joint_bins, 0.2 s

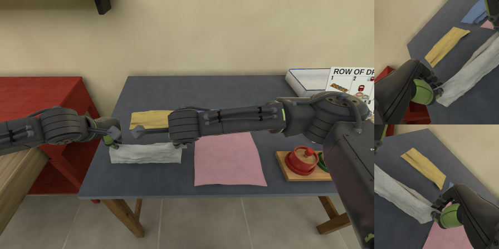R joints 85 16 -94 110 47 -85 91, 450 36 117, 0 1 -100, 99 12 0, 1, tips 15 41 123, 21 55 126, 4 59 125, -12 50 122, -27 53 109. L joints 90 67 -100 126 51 -60 62, 453 234 116, 1 0 -100, -99 15 -1, 0, tips 16 -38 123, 21 -52 126, 4 -51 125, -12 -47 122, -28 -49 109. Torso joints 404. Base. Head 0 46. Camera 103 2 574, 69 0 -72, 0 -100 0

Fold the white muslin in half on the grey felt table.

128 129 127 138 127 123 134 0 128 128 128 128 128 128 128 128 128 128 128 128 128 128 128 128 134 128 138 125 125 132 0 128 128 128 128 128 128 128 128 128 128 128 128 128 128 128 128 128 128 128 128 128
